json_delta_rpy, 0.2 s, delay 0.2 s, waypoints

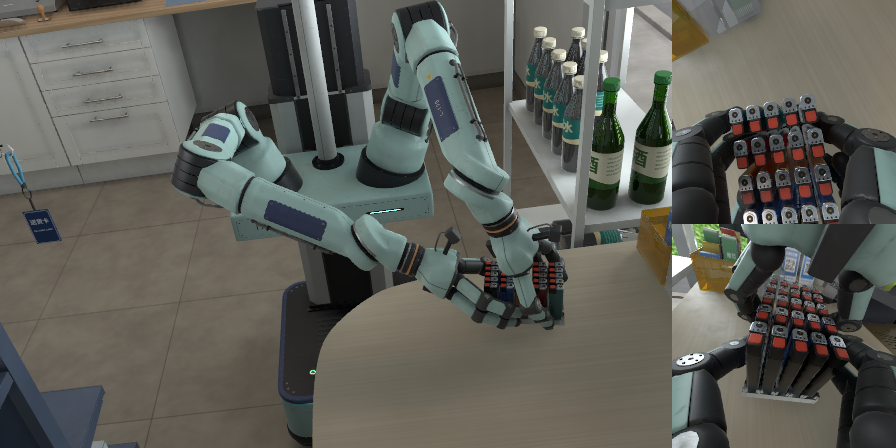R 677 329 927, 27 88 -38, 96 -23 15, 80, tips 0 -48 176, 15 61 178, -15 47 179. L 696 389 930, 9 43 -90, 93 -36 -8, 79, tips 0 47 177, 15 -61 178, -15 -48 179. Camera 1603 95 1772, -82 -5 -57, 3 99 -13

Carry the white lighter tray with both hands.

{"right": {"position": {"x": -28.8, "y": 40.9, "z": 0.0}, "rotation": {"roll": 0.1, "pitch": 0.3, "yaw": 14.8}, "grip": 0.43, "thumb": {"thumb_x": 0.0, "thumb_y": 12.3, "thumb_z": -1.5}, "index": {"index_x": 0.0, "index_y": 0.2, "index_z": 0.0}, "middle": {"middle_x": 0.0, "middle_y": -16.1, "middle_z": -2.2}}, "left": {"position": {"x": -48.8, "y": 41.5, "z": 0.0}, "rotation": {"roll": 0.1, "pitch": 0.3, "yaw": 14.7}, "grip": 0.42, "thumb": {"thumb_x": 0.0, "thumb_y": -9.3, "thumb_z": -1.2}, "index": {"index_x": 0.0, "index_y": -0.8, "index_z": -0.1}, "middle": {"middle_x": 0.0, "middle_y": 14.7, "middle_z": -1.3}}}
